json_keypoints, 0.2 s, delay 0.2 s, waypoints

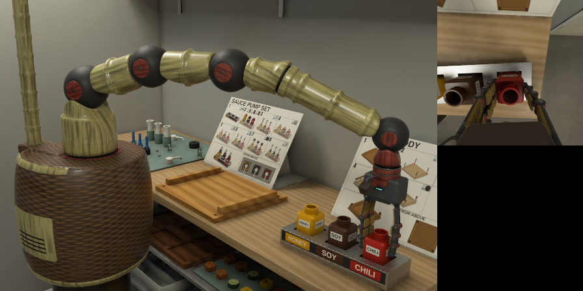R 226 -816 87, 0 1 -100, -22 -98 -1, 57. Base. Camera -926 -1148 664, 78 56 -28, 58 -82 0
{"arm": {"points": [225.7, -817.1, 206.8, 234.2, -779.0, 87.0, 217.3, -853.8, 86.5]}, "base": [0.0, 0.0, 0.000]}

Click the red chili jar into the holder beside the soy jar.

{"arm": {"points": [224.7, -813.7, 194.2, 232.6, -780.0, 74.4, 217.0, -846.0, 74.0]}, "base": [0.4, -0.6, 0.000]}
